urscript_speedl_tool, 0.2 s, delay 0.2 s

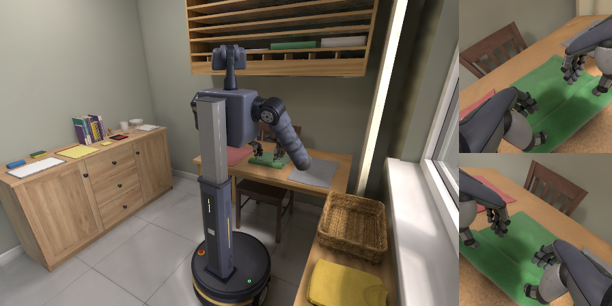R 306 691 1524, -22 97 3, 34 4 94, 40, tips 15 19 125, 21 74 126, 4 75 125, -13 75 122, -27 77 109. L 195 691 1589, 14 97 -17, -64 -4 -77, 41, tips 15 -19 124, 21 -74 125, 4 -75 126, -13 -75 121, -28 -77 109. Base. Camera 788, -1 39 92, 100 3 0

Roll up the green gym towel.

speedl(in_tool([0.006, -0.051, 0.000, -0.28, -0.05, -0.06]), a=5) # right
rq_move(153) # right
set_thumb([0.000, 0.008, 0.001]) # right
set_index([0.000, -0.009, -0.001]) # right
set_middle([0.000, -0.005, 0.000]) # right
set_ring([0.000, 0.000, 0.000]) # right
set_little([0.000, -0.006, 0.000]) # right
speedl(in_tool([0.008, 0.055, -0.004, 0.28, -0.05, 0.06]), a=5) # left
rq_move(152) # left
set_thumb([0.000, -0.004, 0.001]) # left
set_index([0.000, 0.000, 0.000]) # left
set_middle([-0.002, 0.006, 0.000]) # left
set_ring([0.000, 0.000, 0.000]) # left
set_little([0.000, 0.000, 0.000]) # left
set_base([0.000, 0.000, 0.00])
